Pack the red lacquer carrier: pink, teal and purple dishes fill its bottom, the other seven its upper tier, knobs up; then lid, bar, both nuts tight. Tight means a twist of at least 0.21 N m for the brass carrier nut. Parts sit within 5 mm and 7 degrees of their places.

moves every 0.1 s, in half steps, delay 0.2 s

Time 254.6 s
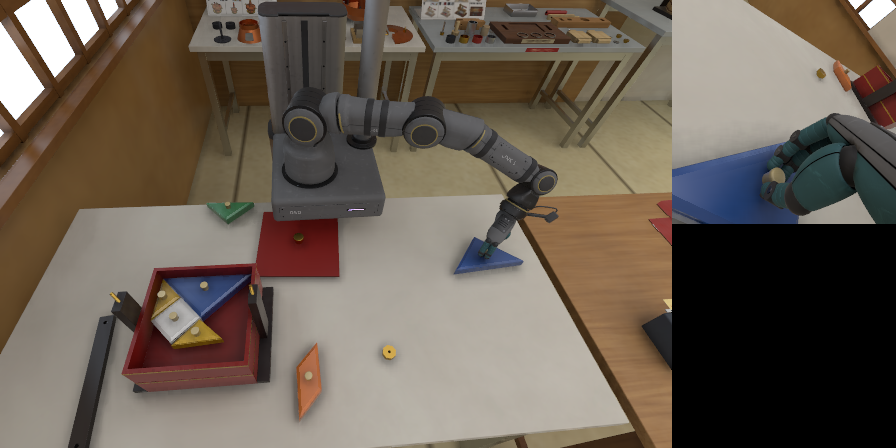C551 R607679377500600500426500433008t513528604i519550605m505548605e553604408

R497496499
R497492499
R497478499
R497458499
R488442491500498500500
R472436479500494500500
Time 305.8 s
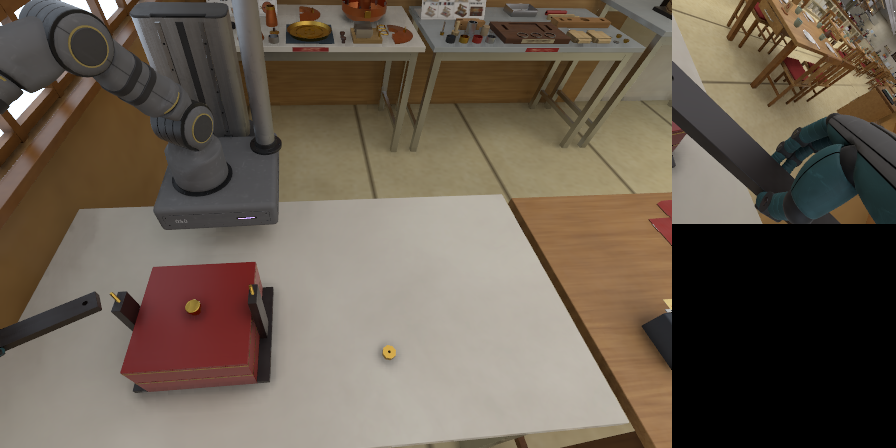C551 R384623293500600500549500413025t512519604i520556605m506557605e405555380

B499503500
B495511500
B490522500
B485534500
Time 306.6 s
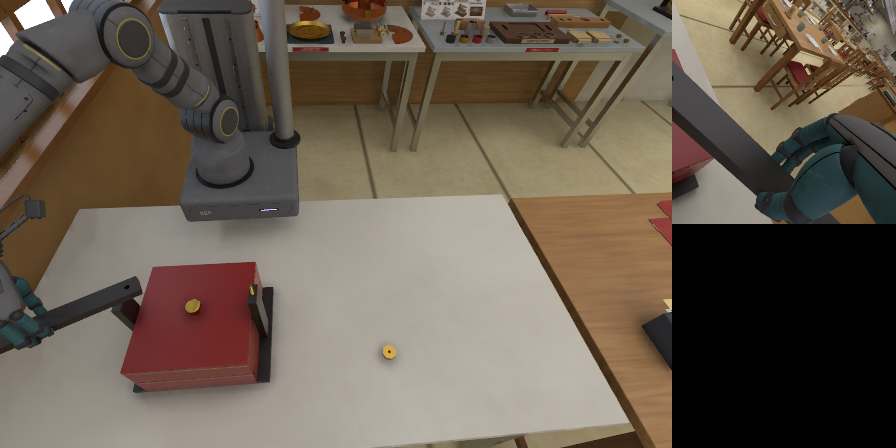C551 R402623304500600500549500413025t512519604i520556605m506557605e424555391

B475558500
B476554500
Rt503516497 B478548500
B482540500
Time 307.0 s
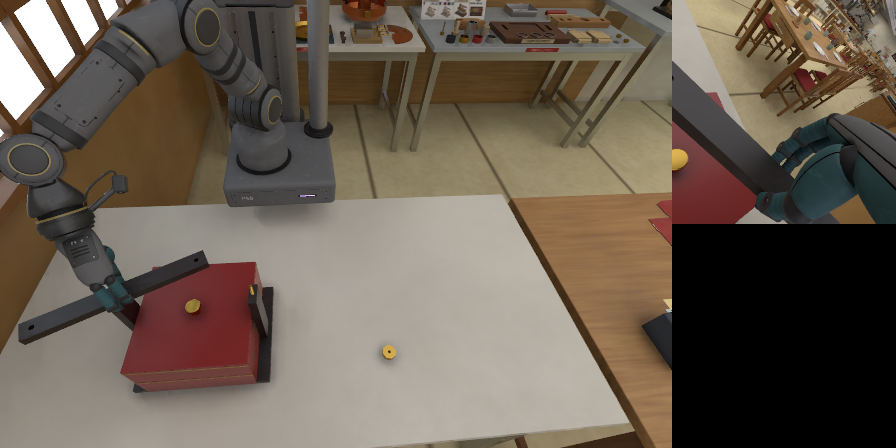C551 R423623316500600500549500413025t512519604i520556605m506557605e442555401

B487530500
B492519500
hold
hold
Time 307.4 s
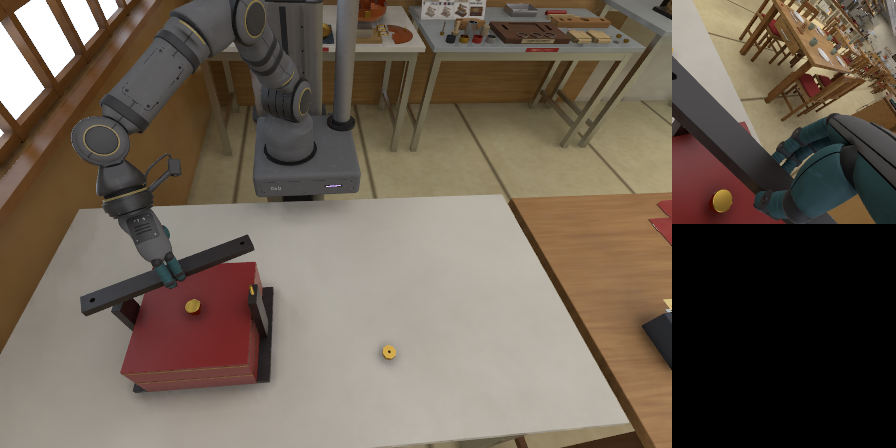C551 R439622324500600499549500413025t513519605i520556605m506557605e459555411

hold
hold
hold
Rt501516496
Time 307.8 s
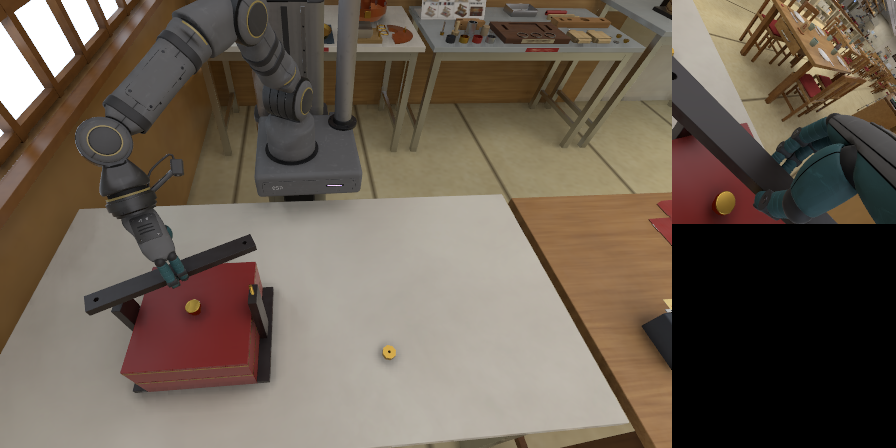C551 R439623324500600500549500413025t513519605i520556605m506557605e461555412

hold
hold
R499492498500510500500
R497488495500524500500
R496490493500540500500
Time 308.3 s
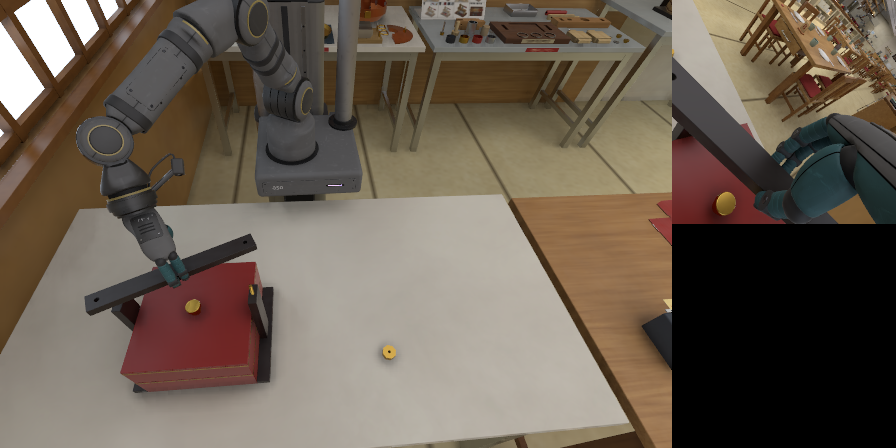C551 R439623325500600500549500413025t513519605i520556605m506557605e461555412

R495500491500552500500
R493518492500554500500
R493532492500548500500
R496538493500534500500
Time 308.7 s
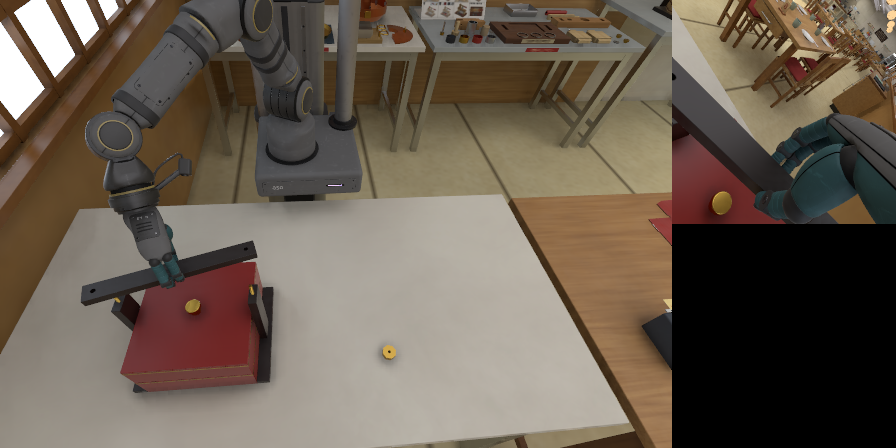C551 R438622323500600500528500404025t513519605i520556605m506557605e464553414

R498536496500520500500
R499524498500510500500
hold
hold
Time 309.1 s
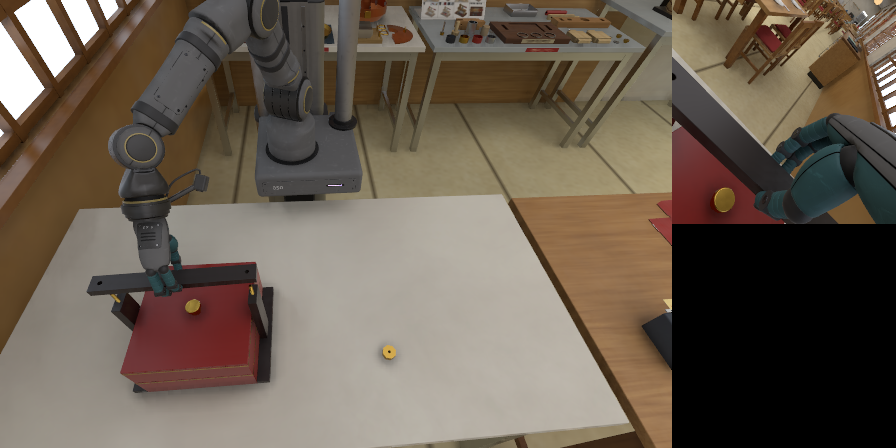C551 R437627323500600500510500401025t513519605i520556605m506557605e465553414

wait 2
R501500497
R502504495497502499500
R502508495t500516496
R501512497
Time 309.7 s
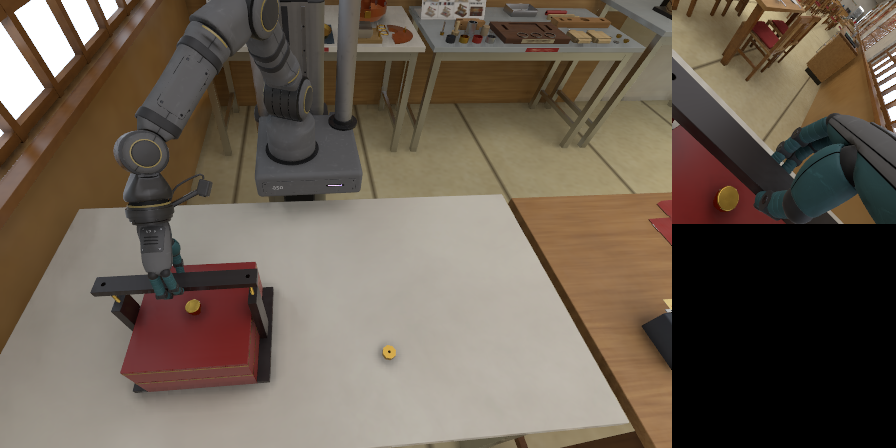C551 R438629322500600500508500400025t513519605i520556605m506557605e465553413

R501512497
R500514500
R500514500
R500514500
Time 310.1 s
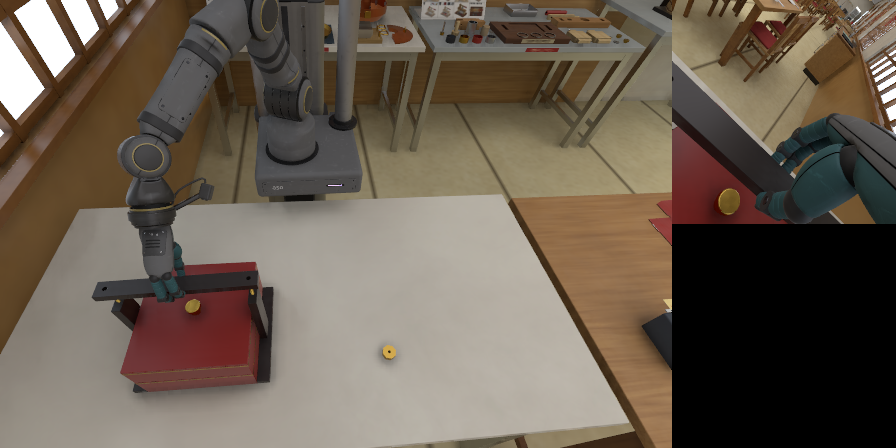C551 R438631322501600499507499400025t512519605i520556605m506557605e465554412

R500512500
R500514500
R500500500
hold
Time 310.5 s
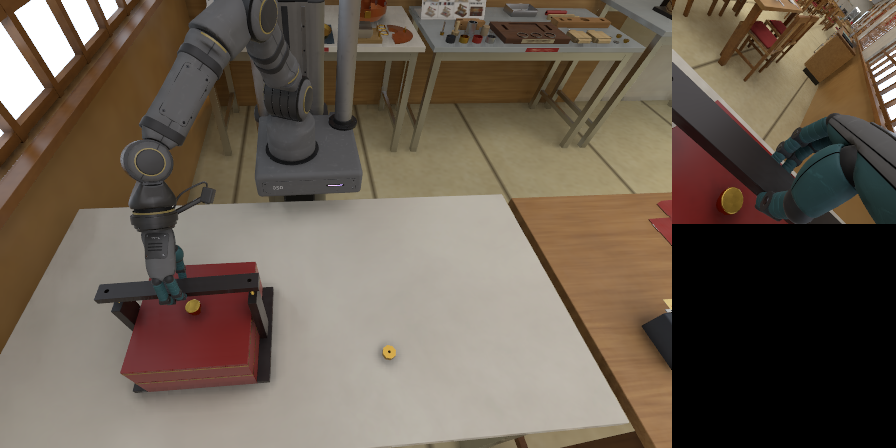C551 R438632322500600499507499400025t512519605i520556605m506557605e465554412

R499498498
hold
hold
hold
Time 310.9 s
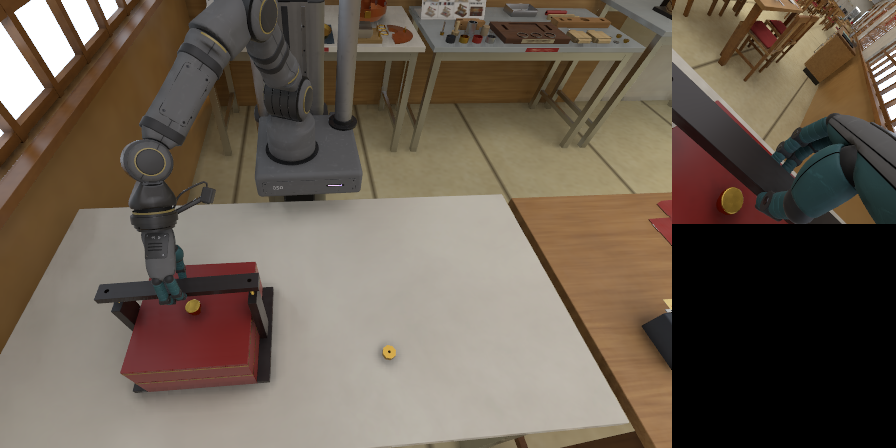C551 R438632322500600499507499400025t512519605i520556605m506557605e465554412

R500492500
R500486500t502516496
R500486500
hold
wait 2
